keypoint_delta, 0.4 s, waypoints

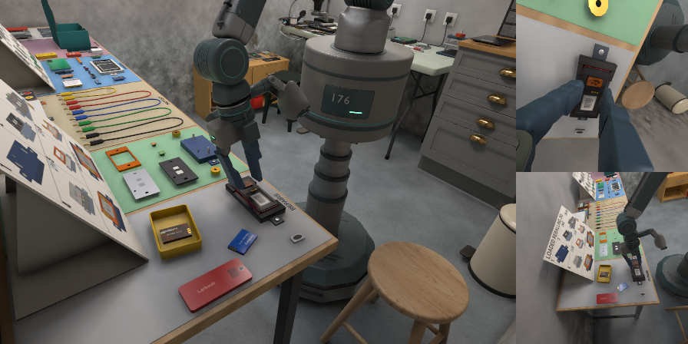R 11 397 575, 27 96 0, 79 -22 57, 31. Base. Camera 1249, 3 56 83, 100 -5 0

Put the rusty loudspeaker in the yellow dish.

R500516500500500500500500500 B500500500
